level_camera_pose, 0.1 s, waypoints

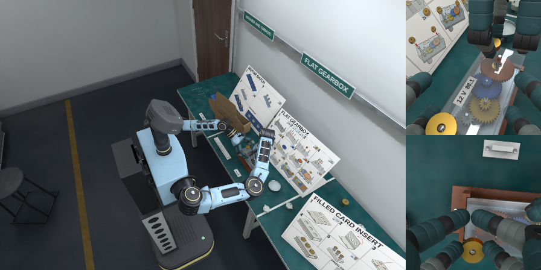R 254 1161 768, -12 99 -7, -51 0 86, 0, tips 19 -11 128, 19 6 126, -19 16 131, -19 -18 131. L 224 1170 847, 66 53 -53, -63 1 -78, 75, tips 19 45 131, 19 -46 131, -19 -41 132, -19 39 132. Base. Camera 1259, -3 76 64, 100 4 0
R564790442488599493449500586000t500500500i500500500m500500500r500500500 L556793462566553447437501422075t500500500i500500500m500500500r500500500 B500500500

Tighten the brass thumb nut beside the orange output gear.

R564790443487599495467500594000t500507496i500490493m500475488r500523489 L556793462566553446437500422075m500514499r500486499
